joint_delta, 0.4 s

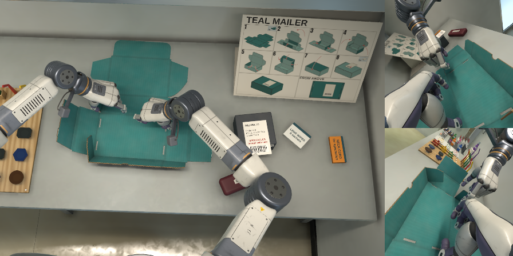R joints 60 34 -67 84 87 -60 -39, 580 -81 911, 2 1 -100, 21 98 2, 29, tips 16 16 108, 16 76 108, 6 43 74, -10 40 66, -22 39 60. L joints 75 24 -85 62 112 -64 -63, 619 61 928, -1 0 -100, 3 100 0, 47, tips 15 -4 123, 15 -89 124, 6 -44 74, -10 -40 66, -21 -39 60. Torso joints 743. Base. Camera 104 -216 2201, 34 1 -94, 4 -100 0

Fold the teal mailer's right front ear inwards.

R406627498730219610931499t500501498i500500500m500500500r500500500l500500500 L436462484419504545421501t500500500i500500500m500500500r500500500l500500500 B500500500
